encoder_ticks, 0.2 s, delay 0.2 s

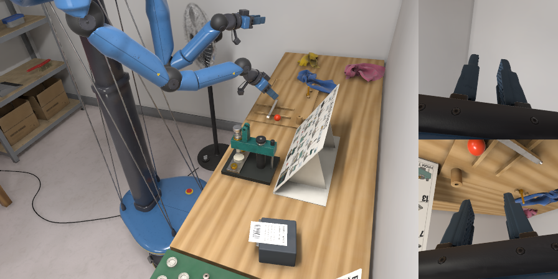R joints -49 33 57 -4 -50 5, 541 295 940, 46 45 -77, -71 71 -1, 43. L joints 20 -10 141 -40 -61 29, 427 477 1214, 56 81 -18, -82 57 0, 28. Torso joints 770. Base. Camera 883 -979 1717, -38 69 -61, 91 41 -10
1492,2422,2696,2007,1479,2106,43,2278,1936,3658,1592,1354,2380,28,770,0,0,2048

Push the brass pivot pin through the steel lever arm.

1491,2434,2672,2005,1488,2109,43,2287,1940,3650,1600,1359,2377,28,770,21,47,2048
